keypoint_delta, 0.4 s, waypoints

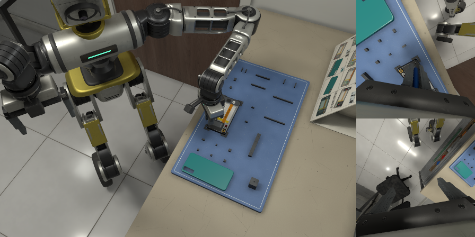R -347 678 450, 0 100 0, 92 0 40, 110. L 70 997 650, 1 100 0, -35 1 94, 12. Base. Camera 1059, -3 83 55, 100 4 0

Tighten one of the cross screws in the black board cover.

R500500500 L500502499526500494473500509 B500500500
